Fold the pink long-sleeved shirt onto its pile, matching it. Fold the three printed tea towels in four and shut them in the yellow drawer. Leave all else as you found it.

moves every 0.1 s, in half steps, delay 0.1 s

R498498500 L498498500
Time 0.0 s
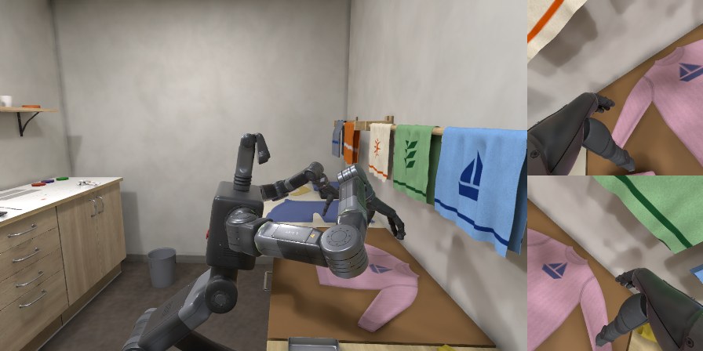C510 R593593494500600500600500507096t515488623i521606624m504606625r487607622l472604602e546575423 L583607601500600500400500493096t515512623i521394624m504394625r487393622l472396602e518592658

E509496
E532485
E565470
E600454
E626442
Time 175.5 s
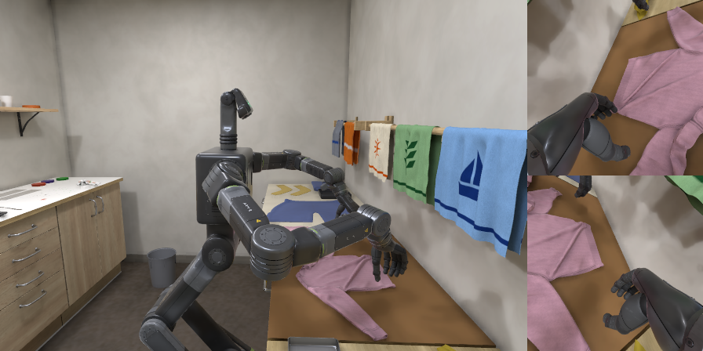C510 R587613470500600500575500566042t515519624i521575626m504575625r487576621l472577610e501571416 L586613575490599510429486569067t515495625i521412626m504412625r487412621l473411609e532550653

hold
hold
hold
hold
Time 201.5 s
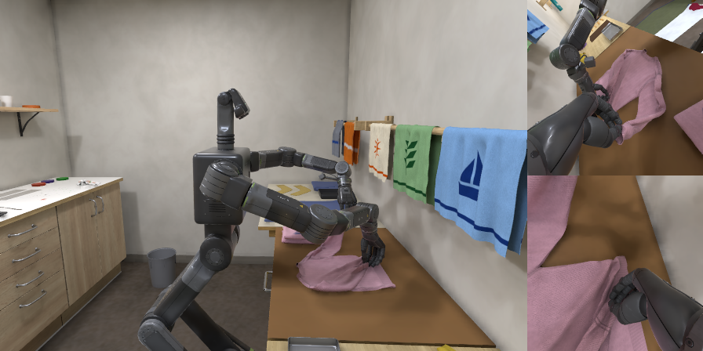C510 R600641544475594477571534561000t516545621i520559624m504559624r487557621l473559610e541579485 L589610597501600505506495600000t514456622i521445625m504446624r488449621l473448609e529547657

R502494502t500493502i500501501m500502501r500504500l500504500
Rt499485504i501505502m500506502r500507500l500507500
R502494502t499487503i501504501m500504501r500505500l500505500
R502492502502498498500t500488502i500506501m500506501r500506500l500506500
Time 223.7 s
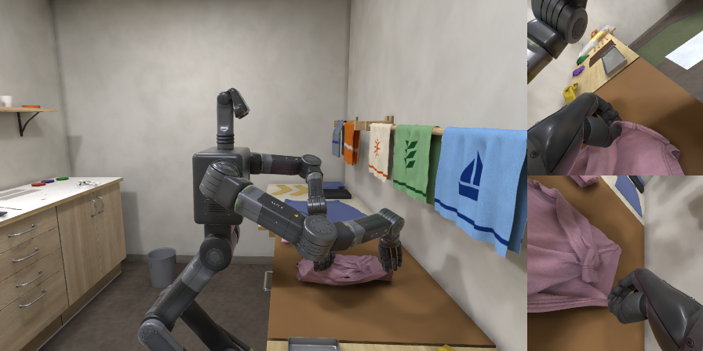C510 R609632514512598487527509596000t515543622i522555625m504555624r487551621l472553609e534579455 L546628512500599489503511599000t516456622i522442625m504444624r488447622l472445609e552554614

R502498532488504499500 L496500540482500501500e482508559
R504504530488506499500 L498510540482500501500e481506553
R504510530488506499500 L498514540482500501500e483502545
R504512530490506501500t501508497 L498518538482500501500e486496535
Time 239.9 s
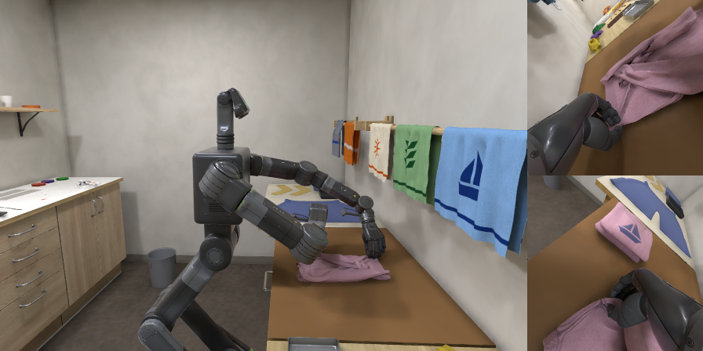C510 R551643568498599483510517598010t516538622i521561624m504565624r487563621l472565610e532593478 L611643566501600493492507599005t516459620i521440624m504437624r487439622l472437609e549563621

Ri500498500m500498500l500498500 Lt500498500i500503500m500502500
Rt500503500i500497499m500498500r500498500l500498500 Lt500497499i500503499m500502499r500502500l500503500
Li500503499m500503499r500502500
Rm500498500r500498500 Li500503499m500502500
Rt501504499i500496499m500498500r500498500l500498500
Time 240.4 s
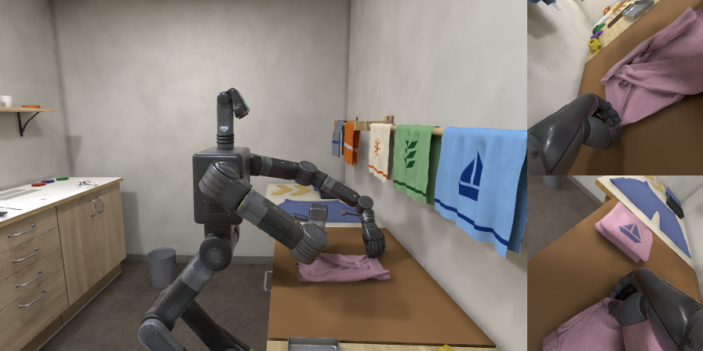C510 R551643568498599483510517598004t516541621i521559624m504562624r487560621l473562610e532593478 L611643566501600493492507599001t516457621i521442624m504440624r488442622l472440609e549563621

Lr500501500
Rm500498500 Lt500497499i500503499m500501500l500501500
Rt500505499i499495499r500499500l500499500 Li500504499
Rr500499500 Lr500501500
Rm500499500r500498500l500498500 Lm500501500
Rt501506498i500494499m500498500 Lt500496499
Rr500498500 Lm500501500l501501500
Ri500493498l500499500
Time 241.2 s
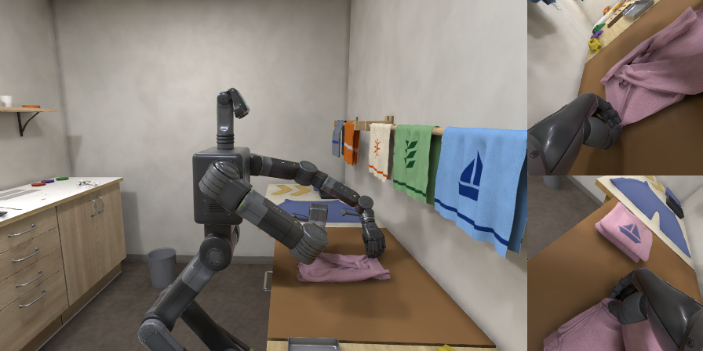C510 R551642568498599483510517598001t516542622i521559625m504558624r487556621l473558610e532593478 L611643566501600493492507599000t516456621i521442624m504442624r488444622l472441609e549563621

Rt501507498m500498500r500498500l500498500 Lm500501500r500501500
Li499504499
Ri500493498
Rt501508497m500498499r500499500 Li500505499m500501500
Rl500499500 Lt501496499l500501500
R498496498i499492498r500499500 L498498498502500498500t501495499m500502500
R498492498502500500500 L498494498r500501500
R498486498504498500500 L498488498504498496500t500494498i499505498l500501500
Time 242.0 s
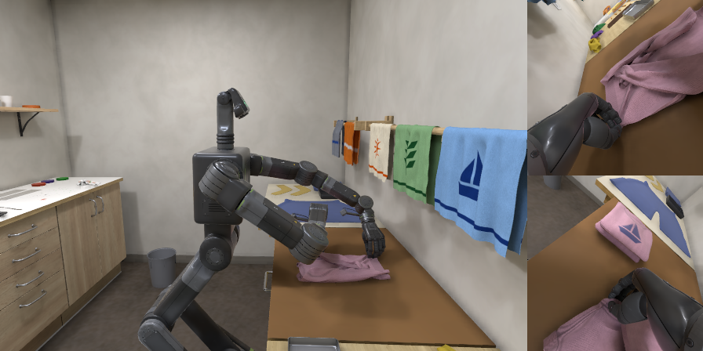C510 R551642568498599483510517598000t516542622i521558625m504557624r487554621l472555610e532593478 L611643566501600493492507599000t516456621i521443625m504442624r488445622l473443609e549563621

R496482496506498498500t501509497r500499500 L498482496504498496500i499506498m500502499r500502500
R496478494508500498500l500499500 L498478494506496496500l500501500
R494474492508500500500m500498499e503494480 L498476492506496496500
R493474490510500499500i500492497e503494478 L499474490508496494500
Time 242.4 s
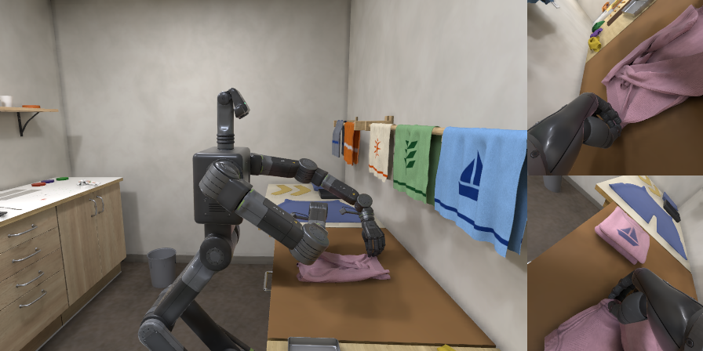C510 R551640568499599486509514599000t516542623i521558626m504556624r487553621l472555610e532592475 L611641566503600496491505600000t516456622i521443625m504444624r488446622l473444609e549559623

R493474488510500499500 L499474490507498492500
R493472486512500499500 L499474486507498492500
R493474484514500499500 L497476486508496494500
R493474480516500499500 L497478480510496493500
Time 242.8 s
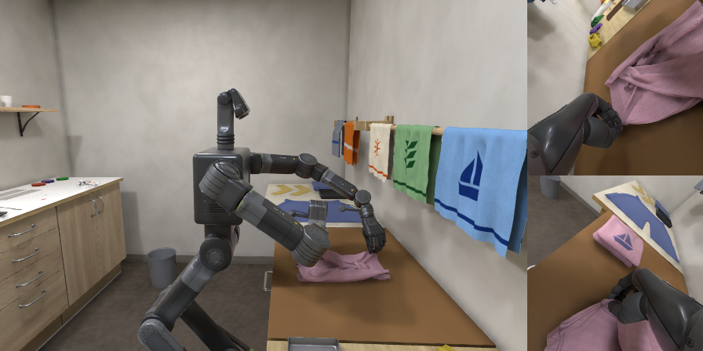C510 R550635567499600493509507599000t516542623i521557626m504556624r487553621l472554610e532592471 L612637565508600500489500599000t515456622i521443625m504445624r488447622l473444609e549554624

R492476472518500499500 L499478476512496493500
R492476466520500497500 L498478472512496493500
R492478460520500497500 L498478470512496493500
R492480460520500499500 L498482468512496493500
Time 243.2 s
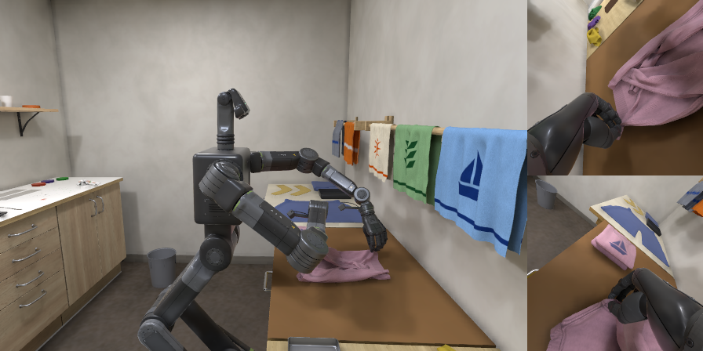C510 R549631563501600504509496599000t516542623i522557626m504556624r487553621l472554610e529593462 L612633561512599507486494599000t515456622i521443625m504445624r488447622l473444609e550547622

R492486462520500499500 L498488468512494493500
R492494462520500499500 L498494468512494495500
R492502462518500499500 L500500470512494497500e508490459
R492506464518500499500 L500504470512496497500
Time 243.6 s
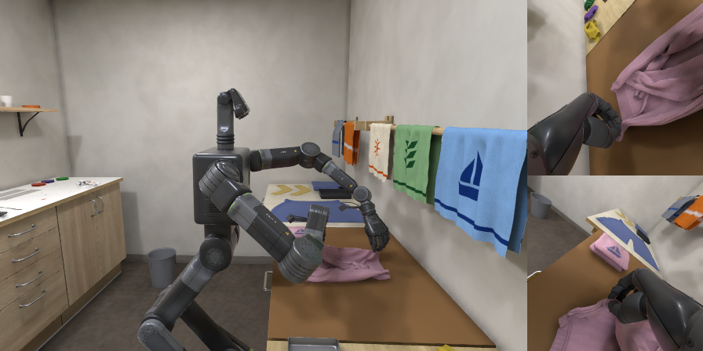C510 R548628556502598517509482598000t516542623i522557626m504556624r487553621l472554610e522594451 L612631556515598515483487598000t515456622i521443625m504445624r488447622l473444609e552540615

R492510466518500499500 L500508470510496497500
R492516468520500499500 L498510472510496497500e506502460
R494518468520500499500 L498512472510494499500e505504456
R494518472518500497500 L499514476510494499500e502508464
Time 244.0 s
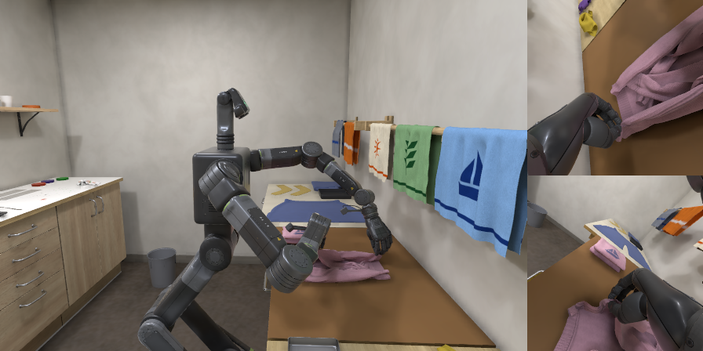C510 R547630550503596529509471595000t516542623i522557626m504556624r487553621l472554610e514595442 L612632550516596523480481596000t515456622i521443625m504445624r488447622l473444609e553540607

R495518478514500497500 L499514480510496499500e504512464
R495518482510500499500 L497512484e503516478
R497518488508500500500 L497514488506500500500e501518482
R497514490 L498512492e503518486
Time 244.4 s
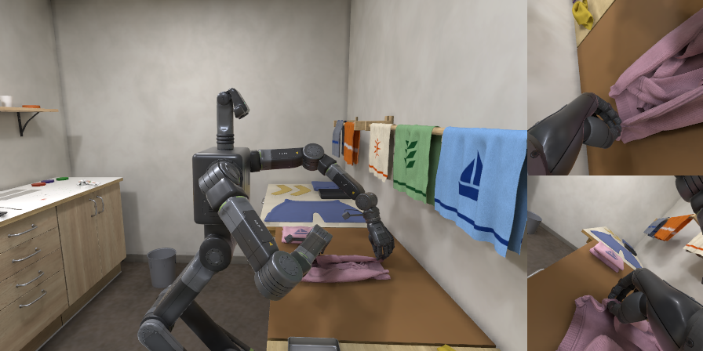C510 R546634545504592539509461592000t515543623i522557626m504556624r487552621l472554610e507597437 L612635546515594529477475594000t515456622i521443625m504445624r488447622l473444609e554542600

R498512494504500500500 L498510494504498500500e501516490
R498508496 L498508496
R498504500502500500500 L498502498
hold
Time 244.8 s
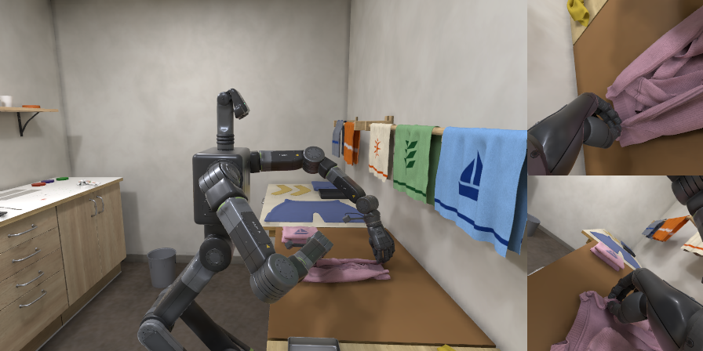C510 R546636544504591542509458590000t515543622i522557626m504556624r487552621l472554610e505598436 L612638545515594532476472593000t515456622i521443625m504445624r488447622l473444609e554544598

hold
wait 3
R496498502 L498496502
L498496504
hold
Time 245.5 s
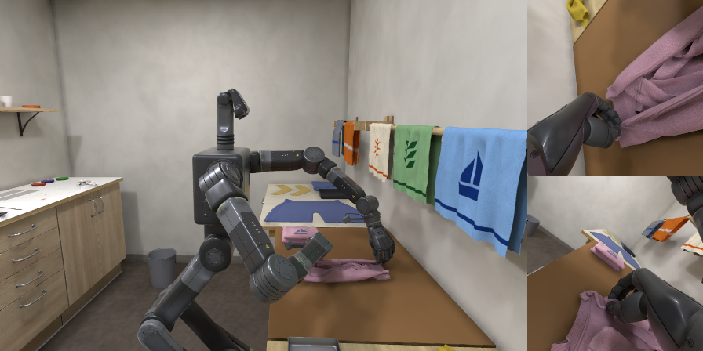C510 R546636544504591542509458590000t515543622i522557626m504556624r487552621l472554610e505598436 L612638545515594532476472593000t515456622i521443625m504445624r488447622l473444609e554544598

R498498502 L498498502
hold
hold
R498502502 L498500500
R498504502 L498504500e500518506
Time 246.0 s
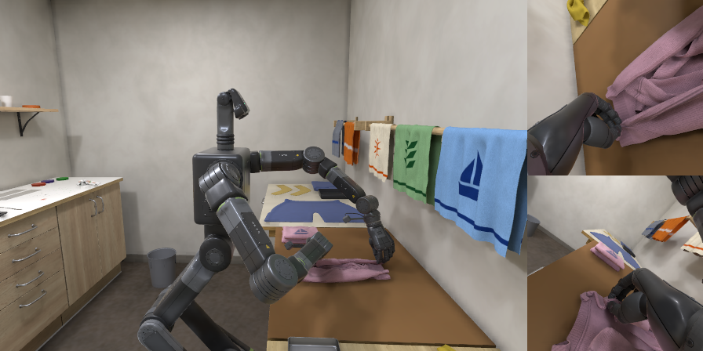C510 R546636544504591542509458590000t515543622i522557626m504556624r487552621l472554610e505598436 L612638545515594532476472593000t515456622i521443625m504445624r488447622l473444609e554544599

R498508502 L498506500498502500500e500522508
R498510504 L498508502e500522508
R498510504 L498506502e500518506
R498508504 L498506502
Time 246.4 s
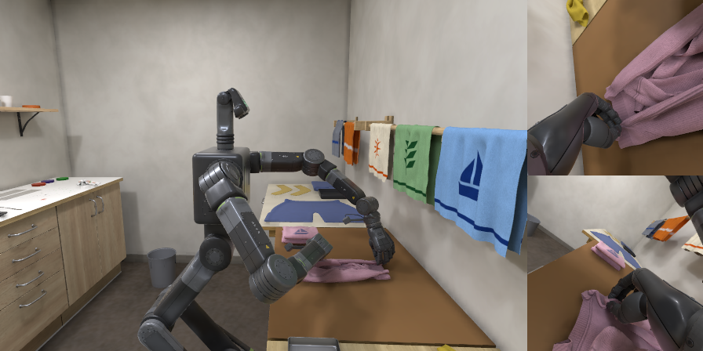C510 R546638544504591542509458590000t515543622i522557626m504556624r487552621l472554610e504599436 L612639545515594531477473594000t515456622i521443625m504445624r488447622l473444609e554547600

R498504502
hold
L498498500
hold
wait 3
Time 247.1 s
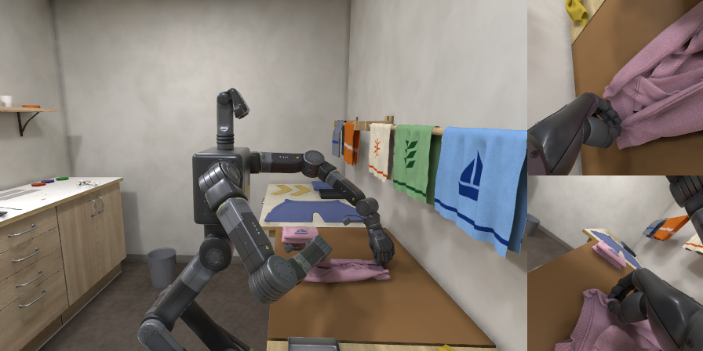C510 R546639545504591542509458590000t515543622i522557626m504556624r487552621l472554610e504599437 L612640545515594531477473594000t515456622i521443625m504445624r488447622l473444609e554549600

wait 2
Rt501505498i499494498m500499500r500501500l500501500
R498498500t500497501i499499499m500501501r500505500l500505500 Le500510504
Rt500492502i500501500m500503501r500507500 L498496500t501498500i500504499m500499501r500498500l500499500
R498496500t500492502i500502500m500503501l500506500 Lt500505501i500501500m500497501r500495500l500496500
R498496500t500493501 Lt500509503i500498501m500496502r500494500l500494500e500510504
Ri500502500m500502500r500503500l500504500 Lt500511502i500496500m500496501r500494500l500494500
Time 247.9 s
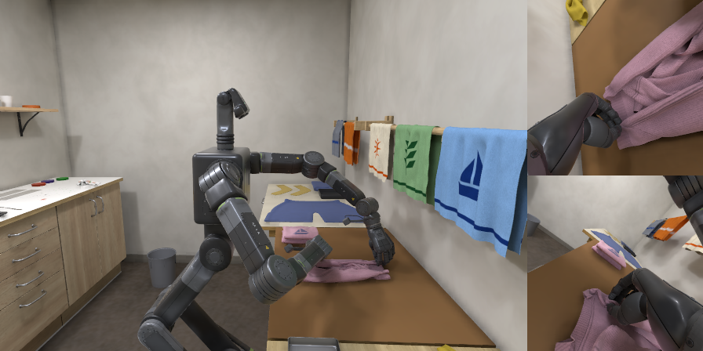C510 R546639544504591542509458590007t515536624i521558625m504559625r487559621l472559610e504599437 L612640545515594531477473594000t515457622i521443625m504444624r488445622l473443609e554550601

Rt500497500i500503500m500503500r500503500l500504500 L498498500t500509502i500495501m500496501r500495500l500494500
R498496498i500502500 L500494500t500504500i500498500m500498500r500498500l500498500
Rt500497500i500504500m500504500r500504500l500504500 L498494498t500504500i500496500m500496500r500496500l500496500
R498494496t500498500i500502500m500502500r500502500l500502500 L498492498t500502500i500498500m500498500r500498500l500498500
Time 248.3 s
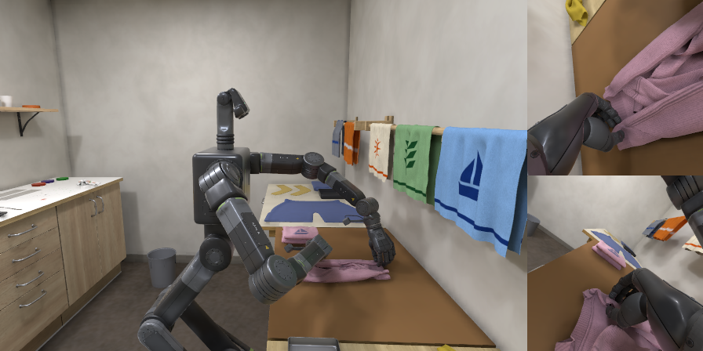C510 R546639544504591542509458590015t515532624i521561625m504562625r487562621l472564610e504599436 L612640545515594531477473594014t515468624i521439626m504439626r488438622l473436609e554551602

R500492498496500500500t500496500i500504500m500504500r500504500l500503500 L498490496496500502500t500504500i500495500m500496500r500495500l500496500
R500486496492502500500t500498500i500502500m500502500r500502500 L498484496494500502500i500498500m500498500r500498500
R498480496490502501500t500496500i500504500m500503500r500504500l500504500 L498480496492502502500t500504500i500496500m500496500r500496500l500496500
R498474492490504501500t500498500i500502500r500502500l500502500 L498474494492502500500t500502500i500498500m500498500r500498500l500498500
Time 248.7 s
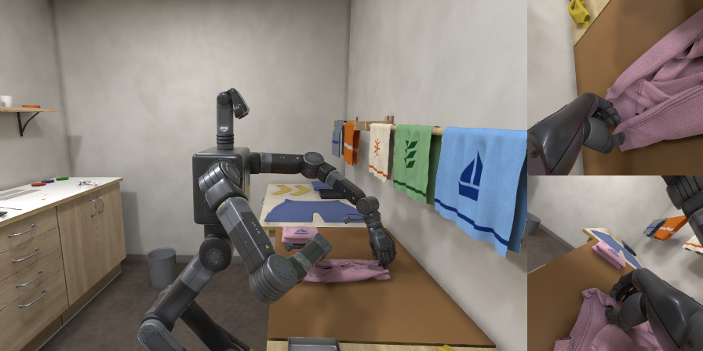C510 R546637543504592539509461591022t515528624i521565625m504566625r487566621l472568610e505597435 L612638543514595528478475594022t515472624i521435625m504435625r488434622l473432609e554550603

R498468492492502500500t500496500i500503500m500503500r500503500l500503500 L498468494492502500500t500503500i500496500m500496500r500496500l500497500
R498468492492502500500t500498500i500502500 L496468492492502500500
R498476494m500502500 L496478494t500502500l500498500e499508514
Le497530516
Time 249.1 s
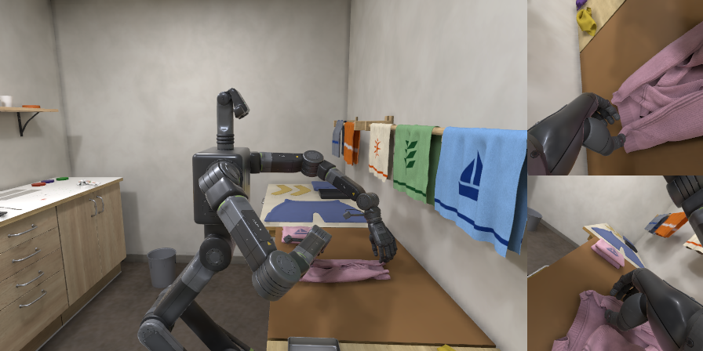C510 R546633542504594535511465593028t515525624i521568625m504568625r487569621l472571610e507595434 L612633542514596524479479596028t515474624i521431625m504431625r487431622l473429609e554549605

L498498502e495550518
L498498502e493554518
Le491556515
R498498502 Le491556509
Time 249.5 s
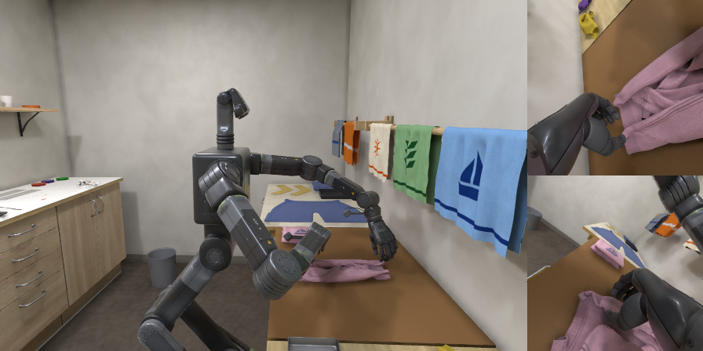C510 R546632541504594534511466593029t515525624i521569625m504569625r487569621l472571610e507594434 L612632542514596523479480596030t515475624i521431625m504430625r487430622l473428609e553556608

Le488554505
Le486556501
Le486556497
Le484556493
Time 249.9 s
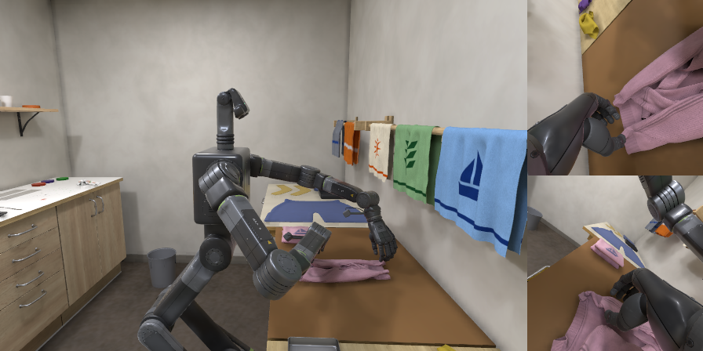C510 R546631541504594534511466593029t515525624i521569625m504569625r487569621l472571610e507594434 L612632542514596523479480596030t515475624i521431625m504430625r487430622l473428609e550569610

L498498500500500500500e483556487
Le483554483
Le481552479
Le480550475
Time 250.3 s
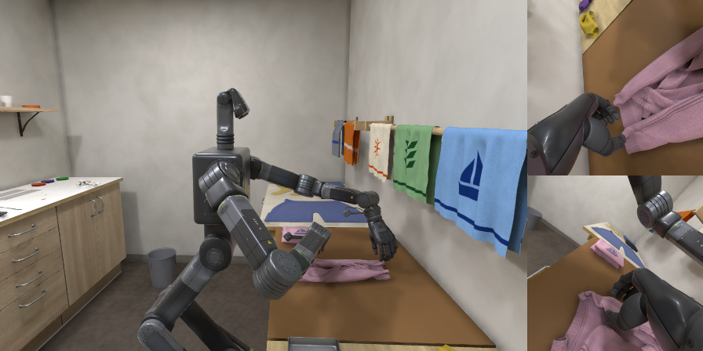C510 R546632541504594534511466593029t515525624i521569625m504569625r487569621l472571610e507594434 L612632542514596522479481596030t515475624i521431625m504430625r487430622l473428609e547577608

Le478548471
Le478546465
Le478544461
Le477540457
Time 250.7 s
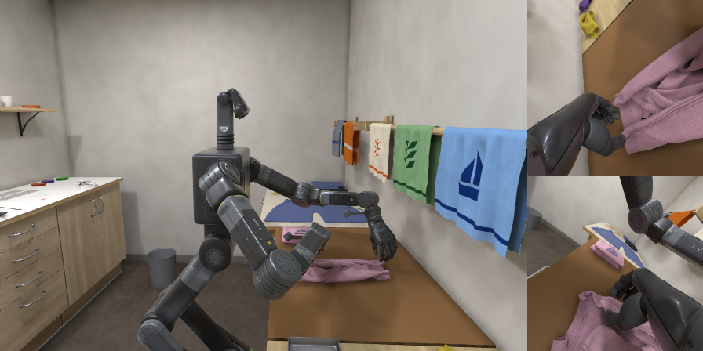C510 R546632541504594534511466593029t515525624i521569625m504569625r487569621l472571610e507594434 L612632542514596522479481596030t515475624i521431625m504430625r487430622l473428609e544586603

R498496500498500500500t500498500i500502500m500501500r500502500l500502500 L496496500500500500500t500502500i500499500m500499500r500499500l500498500e480534461
R498486496494502500500 L496484500498500500500e488520473
R497476490492504500500m500501500 L496474500494500502500l500499500e495508486
R497472486492508500500 L494468504492496502500
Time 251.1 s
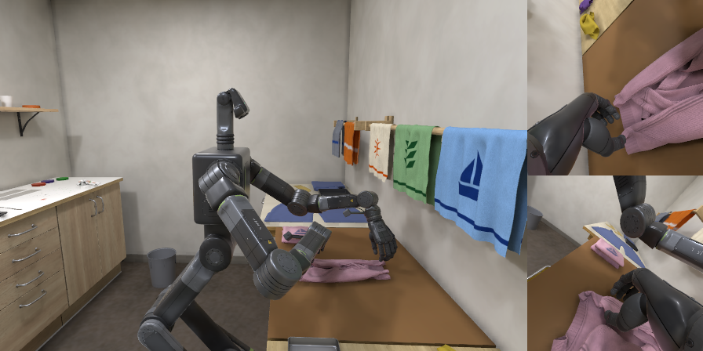C510 R545631541504594533511467594031t515524624i521570625m504570625r487571621l472573610e507594434 L612631542513597522479481596031t515476624i521430625m504430626r487429622l473427609e540593596

R499472484494512502500 L489466509490494505500
R499474482494512502500 L483466517490490505500
R501474478494512502500 L478464525490490505500
R504474474494514500500e497476478 L470464532490490505500
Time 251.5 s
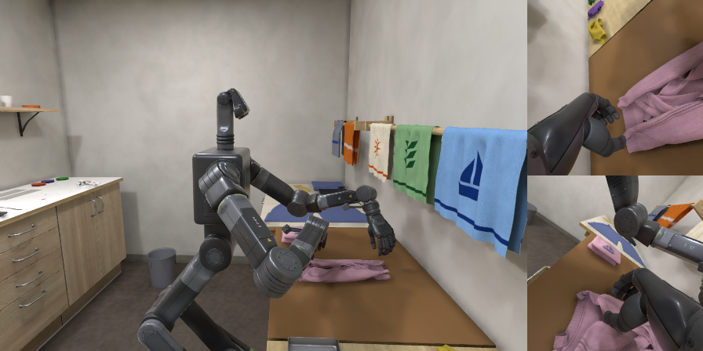C510 R545626537505596528518471594032t515523624i521571625m504570625r487571621l472573610e507591431 L610626543510598517476486596032t515477624i521430625m504429626r487429622l473427609e539594598

R504474472494514500500e495476478 L466464536490490505500
R504474470494514500500 L462464540490490507500
R504476468494512502500 L458468541492490506500
R506478466494512502500 L456470541490490507500
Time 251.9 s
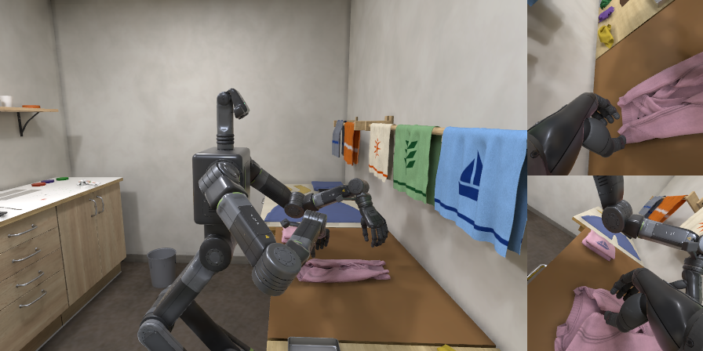C510 R547621532507597524526475593032t515523624i521571625m504570625r487571621l472573610e506587427 L604619549507599511470492595032t515477624i521430625m504429626r487429622l473427609e536597605

R508480465494514502500 L455472543490490505500
R506480466494514502500 L455474543490490505500
R506482466494514502500 L454478541492490504500
R506484466494514500500 L456484535492490506500
